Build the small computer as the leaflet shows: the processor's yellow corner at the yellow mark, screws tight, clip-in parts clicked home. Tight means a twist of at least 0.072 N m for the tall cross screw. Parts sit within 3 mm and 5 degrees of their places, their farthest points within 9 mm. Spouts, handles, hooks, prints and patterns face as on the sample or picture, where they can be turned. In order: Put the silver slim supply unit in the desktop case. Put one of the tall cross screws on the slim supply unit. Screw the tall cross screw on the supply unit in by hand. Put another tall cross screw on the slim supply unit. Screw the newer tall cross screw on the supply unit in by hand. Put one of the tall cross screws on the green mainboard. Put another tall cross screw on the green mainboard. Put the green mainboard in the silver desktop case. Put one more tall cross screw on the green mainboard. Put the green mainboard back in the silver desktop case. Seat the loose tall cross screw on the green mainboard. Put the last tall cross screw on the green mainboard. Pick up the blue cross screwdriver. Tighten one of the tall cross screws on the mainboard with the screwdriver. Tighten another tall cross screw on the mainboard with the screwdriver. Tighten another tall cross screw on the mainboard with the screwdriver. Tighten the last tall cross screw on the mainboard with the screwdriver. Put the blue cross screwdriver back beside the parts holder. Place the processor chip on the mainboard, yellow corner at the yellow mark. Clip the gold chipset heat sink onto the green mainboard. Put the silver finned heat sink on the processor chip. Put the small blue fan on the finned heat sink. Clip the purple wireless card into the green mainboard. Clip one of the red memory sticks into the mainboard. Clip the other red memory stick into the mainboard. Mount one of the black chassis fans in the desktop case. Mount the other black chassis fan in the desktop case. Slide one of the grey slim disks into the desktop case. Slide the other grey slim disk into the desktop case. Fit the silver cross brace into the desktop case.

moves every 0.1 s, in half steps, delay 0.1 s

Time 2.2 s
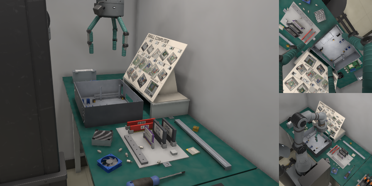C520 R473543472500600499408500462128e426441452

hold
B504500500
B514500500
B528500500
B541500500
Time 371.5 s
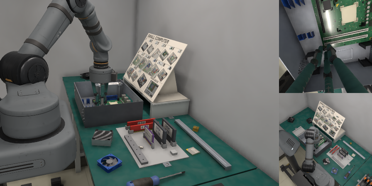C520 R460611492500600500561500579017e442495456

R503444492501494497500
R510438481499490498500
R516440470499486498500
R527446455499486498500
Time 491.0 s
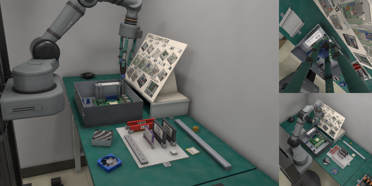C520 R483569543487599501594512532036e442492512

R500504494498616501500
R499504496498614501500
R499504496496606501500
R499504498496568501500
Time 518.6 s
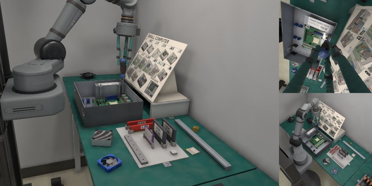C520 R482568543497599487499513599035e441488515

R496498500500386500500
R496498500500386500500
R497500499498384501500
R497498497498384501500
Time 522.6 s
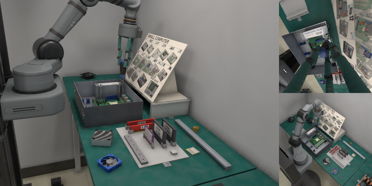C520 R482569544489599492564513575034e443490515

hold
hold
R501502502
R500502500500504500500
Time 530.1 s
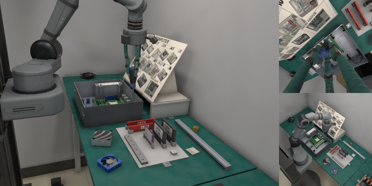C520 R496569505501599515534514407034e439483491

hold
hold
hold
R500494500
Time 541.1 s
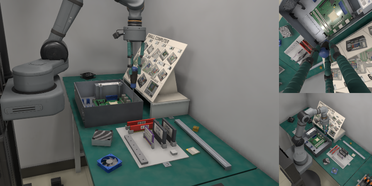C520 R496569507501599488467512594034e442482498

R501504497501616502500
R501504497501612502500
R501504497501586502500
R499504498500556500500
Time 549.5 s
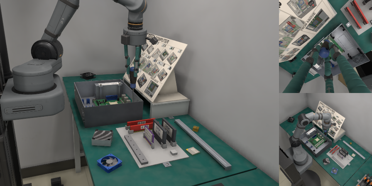C520 R496569506500599515537514408034e440483491

R500490500497454499500
R501496502499410498500
R503500501499388498500
R505500502499384498500
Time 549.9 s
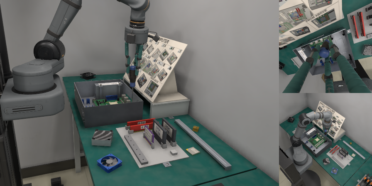C520 R496568506494599512573512433034e442483491

R501500504499384498500e527512513
R501500502499384498500
R499500503499386498500
R501500502499386498500
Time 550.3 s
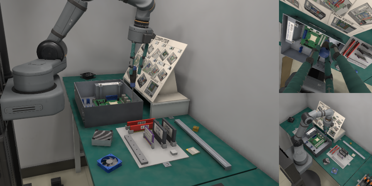C520 R496568506488599503599511511034e448485494

R501500502499384498500
R499500503499384498500
R497500503499384498500
R497500503500384500500
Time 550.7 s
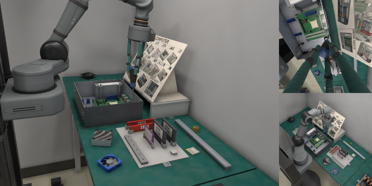C520 R496568506491599493556511582034e448484497

R498498501500386500500
R498498501499386498500
R498498501499384498500
R496498501499384498500e464490497
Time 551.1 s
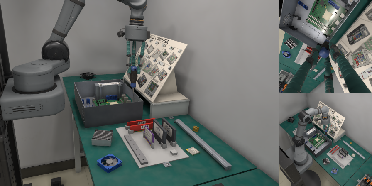C520 R496568507500599488475511596034e443481497

R497500499499386498500
R497500497499386498500
R499498498497384499500
R499498498497384499500
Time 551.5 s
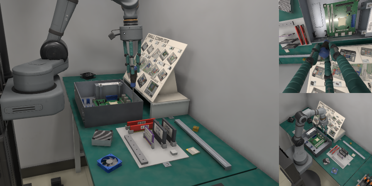C520 R495568507510599493411512544034e435479495

R499498498499384498500
R499498498499392498500
R501500497499432498500
hold
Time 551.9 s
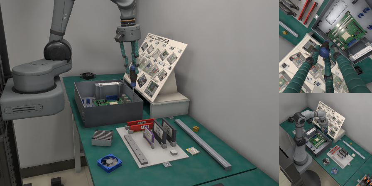C520 R495568506514599502406514468034e432476491

R498500501498496501500
R498498501
hold
hold
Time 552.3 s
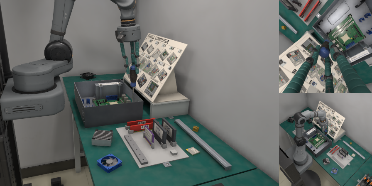C520 R495568506514599502408513463034e432476491

R502502499
hold
R500508500
R500512500500508500500
R501510502501548502500
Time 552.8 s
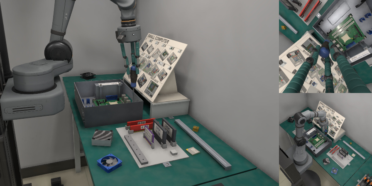C520 R496569506514599502408513463034e432476491

R501504502501590502500
R499504503501610502500
R501504502501616502500
R503504501503616501500
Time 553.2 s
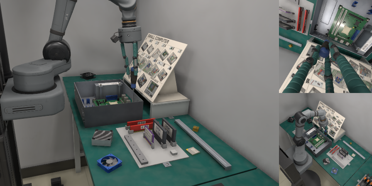C520 R496569507512599495402513516034e434478494

R503504501503616501500e527518519
R502506499503616501500
R500506500501616502500
R502506499501618502500
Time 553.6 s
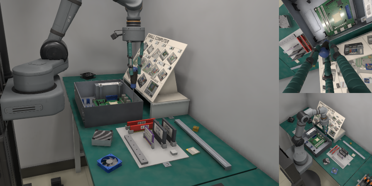C520 R496569507504599488448512584034e440481497

R504506499501618502500
R501506497501616502500
R501506497501616502500
R501506497501618502500
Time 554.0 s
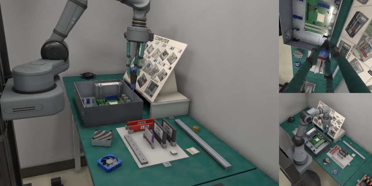C520 R497569507493599490529511595034e447484498

R501506497501616502500
R500506496501616502500e502512488
R499504496501616502500
R499504498499618503500
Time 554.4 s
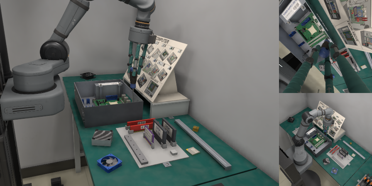C520 R497569506487599500591511541034e450485495

R499504498499616503500
R499504498499616503500
R497504499499616503500
R497504499499616503500
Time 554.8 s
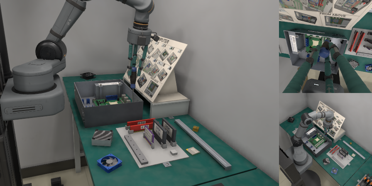C520 R497570506491599511590512458034e446485492

R499504498499608503500
R500504500499568503500
R500504500499526503500
hold
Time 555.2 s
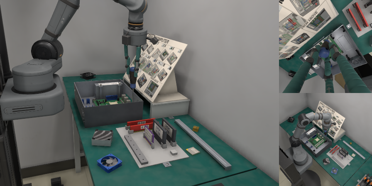C520 R496570506500599514541513410034e440483491

hold
hold
R500496500
R500490500498492501500
R500490500499450498500
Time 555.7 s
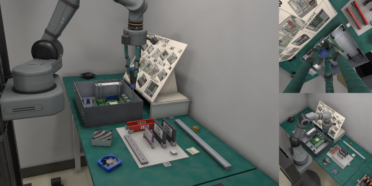C520 R496569506499599514539513409034e440483491

R502494499499406498500
R504500500499384498500
R503502503499380498500e532512511
R500500504499378498500
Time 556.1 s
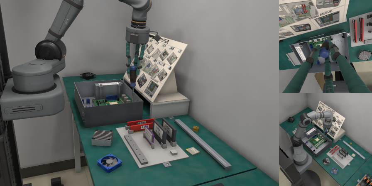C520 R497568506493599511582512445034e445484492

R499498503499378498500
R501500502499378498500
R501502502499380498500
R499500503501378497500
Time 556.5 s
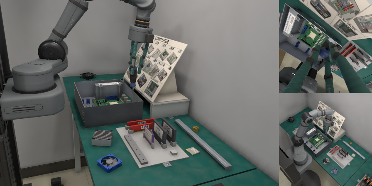C520 R497568506488599501595512530034e449485495

R497498503501378497500
R499498503499380498500
R499500503499380498500
R498500501499380498500
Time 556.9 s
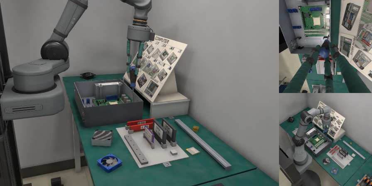C520 R497568507493599491535511593034e447483497

R497498499499388498500e468492500
R498498501497428499500
hold
hold
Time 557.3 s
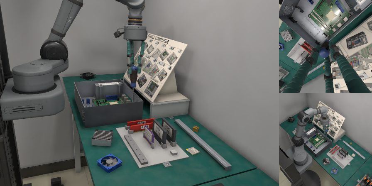C520 R496568507502599488463512592034e441481497

hold
hold
R497500499
R498502501
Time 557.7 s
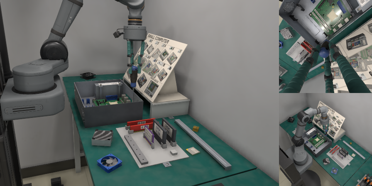C520 R496568507502599488461512591034e441481498

R498508501
R500512500501508502500
R502508499501548502500
R502504499501594502500
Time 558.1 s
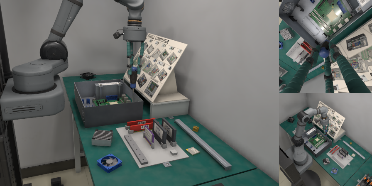C520 R496569507502599488463512592034e441481498

R502504499501618502500
R501504497501622502500
R500504496503622501500
R500504496501622502500
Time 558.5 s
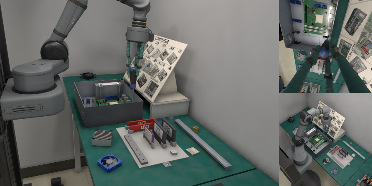C520 R497569507493599491538511592034e447484497

R501504497501622504500
R501502497501622504500
R499502496501624502500e493508488
R497502499501618502500
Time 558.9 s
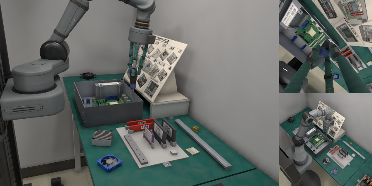C520 R497570506488599502595511528034e450485494

R497502499499588503500
R500502500499558503500
R500502500499544503500
R499502498499542503500
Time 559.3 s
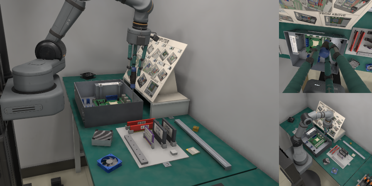C520 R496570506491599510592512463034e446485492

R500500500500496500500
hold
hold
hold
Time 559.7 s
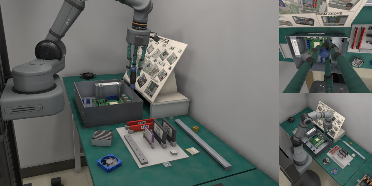C520 R496570506491599510590512458034e446485492

hold
hold
hold
hold
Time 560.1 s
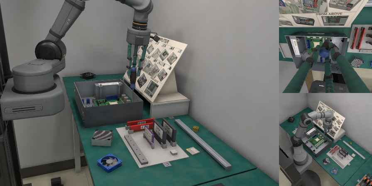C520 R496570506491599510590512458034e446485492

R500502500500504500500
R500502500500522500500
R500502500500538500500
R500502500500530500500
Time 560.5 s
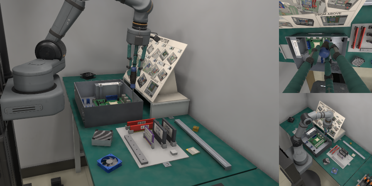C520 R496570506492599511587512452034e445485492

R500502500
R500502500500504500500
hold
hold
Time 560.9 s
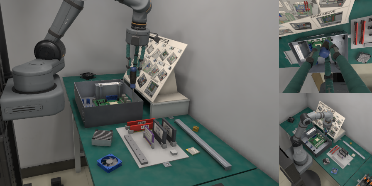C520 R496570506493599512580512441034e444484492

hold
hold
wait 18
R500488500500500500500
R500470500500498500500
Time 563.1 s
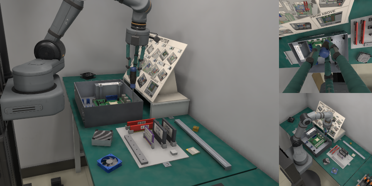C520 R496570506494599512580512441034e444484492

R499450496
R501440491500496500500
R501438480502492499500
R502440467502490499500
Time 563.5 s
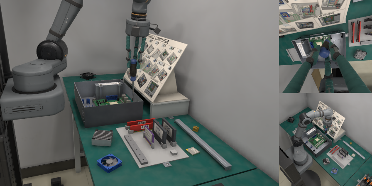C520 R496559505494599511581512442034e443482491

R501450454502488499500
R501462448500486500500
R501472439499482498500
R502480430501480497500
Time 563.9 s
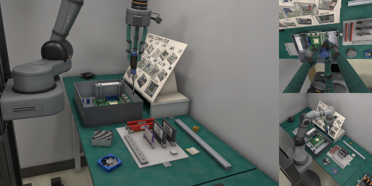C520 R496549495494599512586511451034e443480487

R501490416501478497500
R501496400503476497500
R503504389502472495500
R503512380503470490500
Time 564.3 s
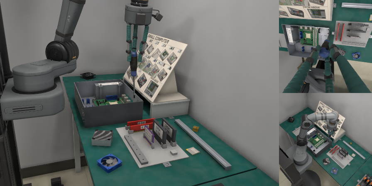C520 R497547476495599513594510466034e444479481

R505520373502466488500
R503526369503466486500
R505532367504466479500
R505534367507468474500e517514431
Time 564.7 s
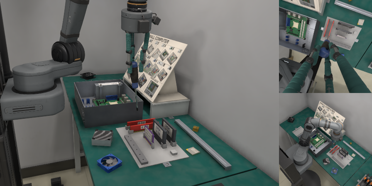C520 R498552449500599516600501490034e448479470

R503534369506470467500e512520424
R503538374507470463500
R507542379508472456500
R509546382510476449500
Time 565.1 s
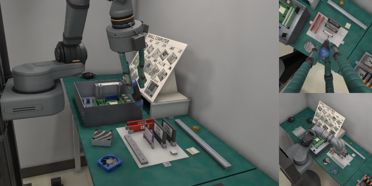C520 R499560422520595526596476512034e452482453

R507548394511482446500
R505548405508486445500
R507554415509490442500
R509560421510492440500
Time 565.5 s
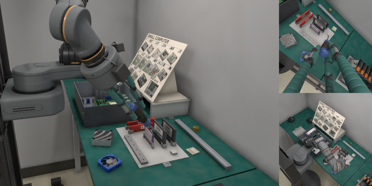C520 R501570400550578538578440520034e451491428

R508562428511494442500
R506564439509498447500
R507566452507500452500
R507568463506502457500
